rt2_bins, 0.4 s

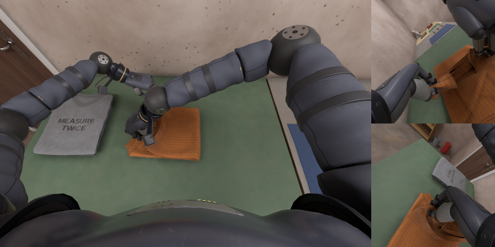R 354 153 971, -1 -11 -99, 4 99 -11, 1, tips 14 38 125, 21 54 126, 3 54 126, -12 47 122, -27 48 109. L 535 146 971, 0 -20 -98, 4 98 -20, 1, tips 15 -35 124, 22 -50 126, 5 -53 126, -13 -48 122, -28 -49 109. Base. Head 0 60. Camera 117 0 1491, 50 0 -87, 0 -100 0

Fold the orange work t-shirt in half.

0 129 152 107 127 128 128 255 128 128 128 128 128 128 128 128 128 128 128 128 128 128 128 129 151 107 124 128 128 255 128 128 128 128 128 128 128 128 128 128 128 128 128 128 128 128 128 128 128 128
